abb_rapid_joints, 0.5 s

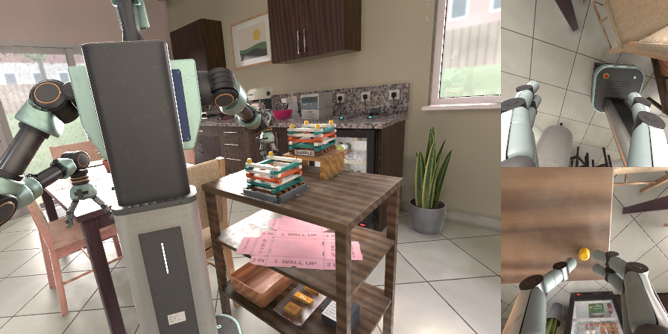R joints 52 32 39 19 -95 -55, 591 -545 35, 0 0 -100, 86 51 0, 23, tips 0 -21 146, 12 19 147, -12 19 146. L joints -29 35 138 31 -102 116, 261 299 -19, 0 0 -100, 0 -100 0, 126, tips 0 75 145, 12 -74 147, -12 -74 147. Torso joints 688. Base. Camera -837 -94 385, 94 -22 -26, -25 -96 -9
T_ROB_R: MoveAbsJ [52.0,31.5,38.7,18.8,-94.6,-54.6], vmax, fine, tool0;
T_ROB_R: g_MoveTo 22.9;
T_ROB_R: Set_thumb [0.0,-20.6,145.8];
T_ROB_R: Set_index [11.5,19.4,146.6];
T_ROB_R: Set_middle [-11.5,19.3,146.4];
T_ROB_L: MoveAbsJ [-28.6,35.4,138.0,31.3,-102.3,116.2], vmax, fine, tool0;
T_ROB_L: g_MoveTo 126.1;
T_ROB_L: Set_thumb [0.0,75.1,145.4];
T_ROB_L: Set_index [11.5,-74.1,146.5];
T_ROB_L: Set_middle [-11.5,-74.1,146.5];
Set_torso [687.9];
Set_base [0.0,0.0,0.0];

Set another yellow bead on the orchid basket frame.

T_ROB_R: MoveAbsJ [51.9,31.0,35.8,18.4,-91.6,-55.2], vmax, fine, tool0;
T_ROB_R: g_MoveTo 16.4;
T_ROB_R: Set_thumb [0.0,-16.9,145.8];
T_ROB_R: Set_index [11.5,15.8,146.6];
T_ROB_R: Set_middle [-11.5,17.3,146.4];
T_ROB_L: MoveAbsJ [-28.6,35.3,138.0,31.3,-102.3,116.2], vmax, fine, tool0;
